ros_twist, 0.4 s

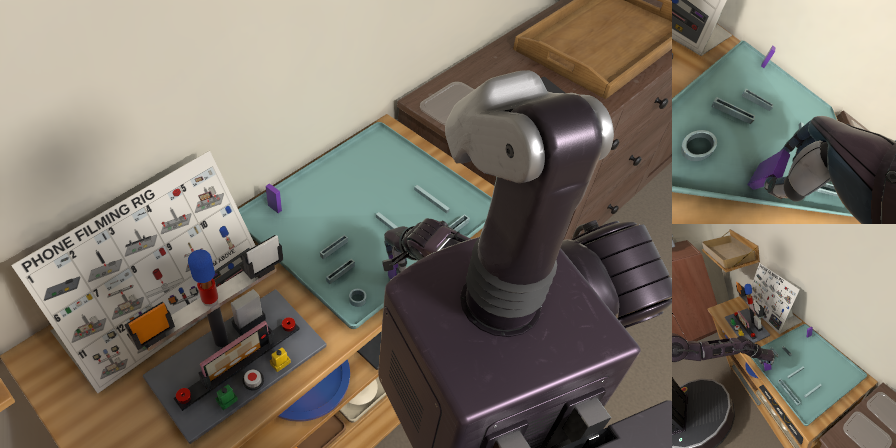R 545 -175 71, 0 0 -100, 100 -1 0, 19, tips 13 16 104, 12 60 105, 5 36 60, -8 34 53, -18 33 48. Base. Camera -200 250 1184, 61 -24 -76, -38 -93 -1

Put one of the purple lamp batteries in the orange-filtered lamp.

twist: {linear: {x: 0.019, y: -0.004, z: 0.171}, angular: {x: 0.00, y: 0.00, z: 0.26}}
gripper: {position: 0.004}
thumb: {thumb_x: 0.000, thumb_y: 0.004, thumb_z: 0.001}
index: {index_x: 0.000, index_y: 0.000, index_z: 0.000}
middle: {middle_x: 0.000, middle_y: 0.000, middle_z: -0.007}
ring: {ring_x: 0.000, ring_y: 0.000, ring_z: -0.003}
little: {little_x: 0.002, little_y: 0.000, little_z: -0.004}
cmd_vel: {linear: {x: 0.000, y: 0.000}, angular: {z: 0.000}}
